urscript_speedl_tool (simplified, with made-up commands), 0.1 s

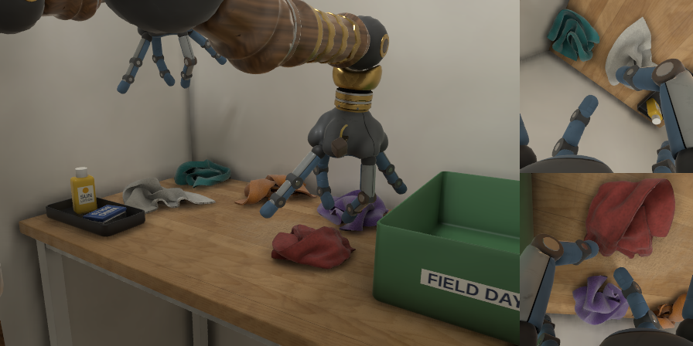R 140 250 739, -6 99 12, -45 -14 88, 36, tips 0 -27 179, 145 0 158, 0 28 179, -145 0 159. L -201 40 1080, 11 98 18, 69 6 -72, 41, tips 0 30 179, 146 0 158, 0 -30 179, -144 0 160. Base. Camera 339, 0 25 97, 100 0 0

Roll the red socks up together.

right: speedl(in_tool([0.002, 0.000, 0.013, 0.00, 0.00, 0.00]), a=5)
right: rq_move(209)
right: set_thumb([0.000, 0.000, 0.000])
right: set_index([0.000, 0.000, 0.000])
right: set_middle([0.000, 0.000, 0.000])
right: set_ring([0.000, 0.000, 0.000])
left: speedl(in_tool([0.000, 0.000, 0.000, 0.00, 0.00, 0.00]), a=5)
left: rq_move(202)
left: set_thumb([0.000, 0.000, 0.000])
left: set_index([0.000, 0.000, 0.000])
left: set_middle([0.000, 0.000, 0.000])
left: set_ring([0.000, 0.000, 0.000])
set_base([0.000, 0.000, 0.00])
